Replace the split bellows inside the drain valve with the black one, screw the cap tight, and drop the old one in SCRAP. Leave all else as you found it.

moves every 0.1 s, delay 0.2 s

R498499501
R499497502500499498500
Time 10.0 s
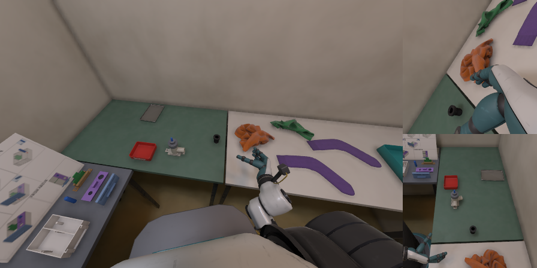C550 R551630329443524579581531549096t515488623i521606624m504606625r487607622l472604602e568618201

R499494505500497495500
R501489510500495489500
R503484515501493483500
R506481527500497480500
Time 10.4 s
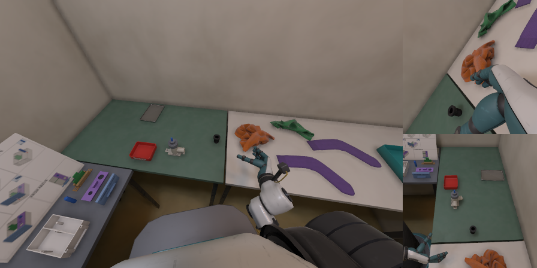C550 R552629330442526578581528551096t515488623i521606624m504606625r487607622l472604602e570618202

R507480541499503481500
R505488552493506481500
R500502557485505480500
R493513554478499480500
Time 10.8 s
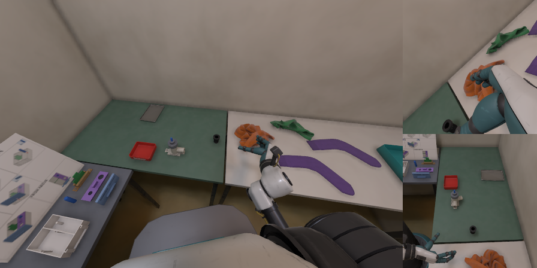C550 R555623342450540576585507552096t515488623i521606624m504606625r487607622l472604602e573622214

R487515549475492480500
R485509539476488482500
R485501529480487486500
R487494519485488490500
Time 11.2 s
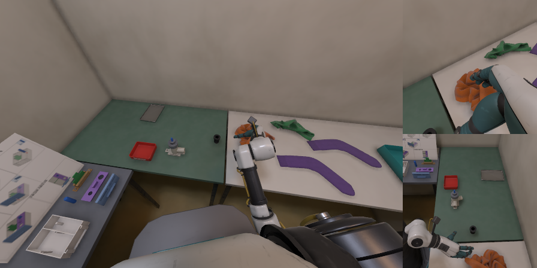C550 R553629362462572558583499555096t515488623i521606624m504606625r487607622l472604602e555633245

R490492512491490493500
R493493506495494496500
R497496501498498498500
hold
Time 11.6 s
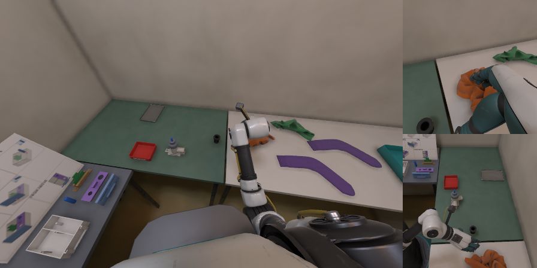C550 R548628369465586537573500568096t515488623i521606624m504606625r487607622l472604602e547630266

hold
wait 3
R498497499
hold
hold
